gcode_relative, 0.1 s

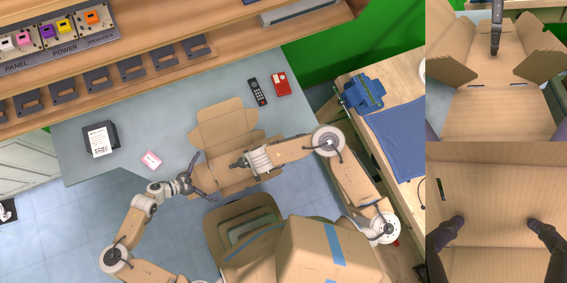R 386 -37 898, 15 1 -99, 0 100 1, 85, tips 0 -52 146, 0 50 146. L 382 117 912, 0 -93 -37, -100 0 -1, 126, tips 0 102 126, 0 -102 128. Base. Camera 239 174 2087, 23 -10 -97, -37 -93 1

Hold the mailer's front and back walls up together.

T1 G91 G1 X0.0 Y0.0 Z0.0 A0.0 B0.0 C0.0 S94.5
T1 M100 (thumb) 0.0 -1.2 0.8
T2 G91 G1 X0.1 Y-9.4 Z-2.5
